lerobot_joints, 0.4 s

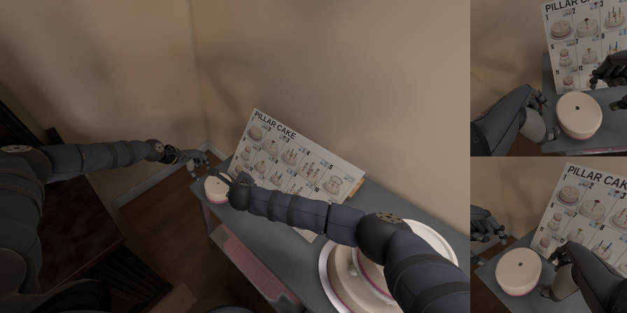R joints 55 1 -97 73 13 -63 120, 536 137 80, 11 39 -92, 96 -28 0, 29, tips 15 16 124, 15 78 125, 6 44 74, -10 41 66, -21 39 60. L joints 60 52 -95 73 122 -20 -19, 574 269 81, -11 -39 -91, -96 27 0, 29, tips 15 -17 124, 15 -77 125, 6 -44 75, -10 -40 66, -21 -39 60. Torso joints 767. Base. Head 15 49. Camera 125 20 746, 64 17 -75, 26 -97 0
{"right_j1.pos": 54.8, "right_j2.pos": 0.8, "right_j3.pos": -96.8, "right_j4.pos": 73.4, "right_j5.pos": 12.6, "right_j6.pos": -63.5, "right_j7.pos": 120.4, "right_grip.pos": 30, "right_thumb_x.pos": 15.0, "right_thumb_y.pos": 16.4, "right_thumb_z.pos": 124.2, "right_index_x.pos": 15.3, "right_index_y.pos": 77.5, "right_index_z.pos": 125.2, "right_middle_x.pos": 6.3, "right_middle_y.pos": 43.6, "right_middle_z.pos": 74.1, "right_ring_x.pos": -9.7, "right_ring_y.pos": 40.6, "right_ring_z.pos": 65.9, "right_little_x.pos": -21.4, "right_little_y.pos": 39.1, "right_little_z.pos": 59.9, "left_j1.pos": 59.6, "left_j2.pos": 52.5, "left_j3.pos": -95.4, "left_j4.pos": 72.8, "left_j5.pos": 122.1, "left_j6.pos": -20.2, "left_j7.pos": -19.1, "left_grip.pos": 30, "left_thumb_x.pos": 14.9, "left_thumb_y.pos": -16.6, "left_thumb_z.pos": 124.2, "left_index_x.pos": 14.8, "left_index_y.pos": -77.5, "left_index_z.pos": 125.3, "left_middle_x.pos": 6.2, "left_middle_y.pos": -43.6, "left_middle_z.pos": 74.7, "left_ring_x.pos": -9.8, "left_ring_y.pos": -40.5, "left_ring_z.pos": 66.5, "left_little_x.pos": -21.4, "left_little_y.pos": -39.5, "left_little_z.pos": 59.8, "t1.pos": 767.1, "forward.pos": 0.0, "left.pos": 0.0, "turn_left.pos": 0.0, "pan.pos": 15.0, "tilt.pos": 48.9}

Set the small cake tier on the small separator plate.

{"right_j1.pos": 50.9, "right_j2.pos": -1.6, "right_j3.pos": -97.4, "right_j4.pos": 65.6, "right_j5.pos": 8.4, "right_j6.pos": -57.9, "right_j7.pos": 122.0, "right_grip.pos": 30, "right_thumb_x.pos": 15.0, "right_thumb_y.pos": 16.4, "right_thumb_z.pos": 124.2, "right_index_x.pos": 15.4, "right_index_y.pos": 77.7, "right_index_z.pos": 125.2, "right_middle_x.pos": 6.3, "right_middle_y.pos": 43.8, "right_middle_z.pos": 73.8, "right_ring_x.pos": -9.8, "right_ring_y.pos": 40.9, "right_ring_z.pos": 65.9, "right_little_x.pos": -21.0, "right_little_y.pos": 38.4, "right_little_z.pos": 59.5, "left_j1.pos": 52.7, "left_j2.pos": 48.2, "left_j3.pos": -89.5, "left_j4.pos": 65.8, "left_j5.pos": 124.8, "left_j6.pos": -20.9, "left_j7.pos": -26.3, "left_grip.pos": 30, "left_thumb_x.pos": 15.3, "left_thumb_y.pos": -17.0, "left_thumb_z.pos": 124.2, "left_index_x.pos": 14.7, "left_index_y.pos": -77.7, "left_index_z.pos": 125.3, "left_middle_x.pos": 6.2, "left_middle_y.pos": -43.6, "left_middle_z.pos": 74.8, "left_ring_x.pos": -9.8, "left_ring_y.pos": -40.5, "left_ring_z.pos": 66.6, "left_little_x.pos": -21.2, "left_little_y.pos": -39.5, "left_little_z.pos": 60.0, "t1.pos": 767.1, "forward.pos": 0.0, "left.pos": 0.0, "turn_left.pos": 0.0, "pan.pos": 14.9, "tilt.pos": 48.9}
